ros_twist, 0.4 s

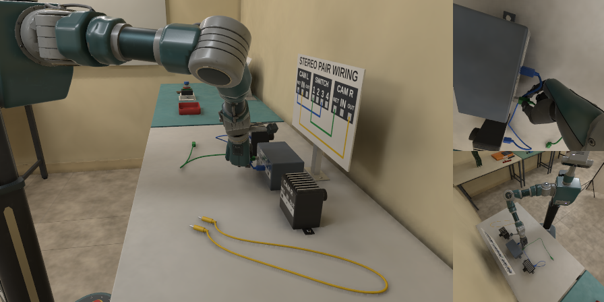R 539 -301 60, 84 40 -36, -33 -12 -93, 0, tips 25 51 118, 23 73 128, 5 40 64, -10 38 59, -21 38 54. Base. Camera -256 -862 463, 72 59 -37, 64 -77 0

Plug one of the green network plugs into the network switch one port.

twist: {linear: {x: 0.005, y: -0.005, z: 0.000}, angular: {x: 0.00, y: 0.00, z: 0.00}}
gripper: {position: 0.000}
thumb: {thumb_x: -0.002, thumb_y: -0.015, thumb_z: 0.014}
index: {index_x: 0.000, index_y: 0.000, index_z: 0.000}
middle: {middle_x: 0.000, middle_y: 0.000, middle_z: 0.000}
ring: {ring_x: 0.000, ring_y: 0.000, ring_z: 0.000}
little: {little_x: 0.000, little_y: 0.000, little_z: 0.000}
cmd_vel: {linear: {x: 0.000, y: 0.000}, angular: {z: 0.000}}
